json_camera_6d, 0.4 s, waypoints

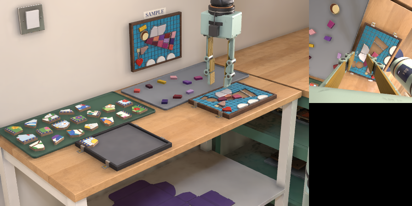R 231 -87 1838, 2 92 39, 83 20 -52, 51. Camera 723, -2 -92 -39
{"arm": {"position": [0.231, -0.087, 1.838], "rotation": [0.555, -0.330, 0.764, 0.832, 0.202, -0.517], "gripper": 0.051}}

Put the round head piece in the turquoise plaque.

{"arm": {"position": [0.223, -0.125, 1.925], "rotation": [0.901, -0.193, 0.389, 0.434, 0.346, -0.832], "gripper": 0.051}}
